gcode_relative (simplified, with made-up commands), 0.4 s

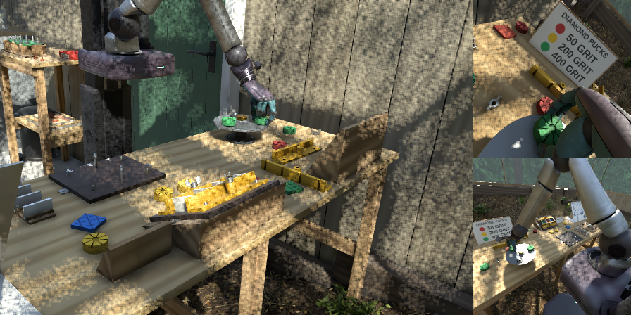R 514 267 87, 1 1 -100, 98 18 1, 41, tips 15 18 124, 23 73 125, 6 74 124, -10 43 56, -22 42 51. Base. Camera 1491 -846 501, -65 67 -36, 70 72 7

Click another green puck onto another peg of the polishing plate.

G91 G1 X1.6 Y0.4 Z17.8 A-0.1 B0.1 C0.0 S26.6
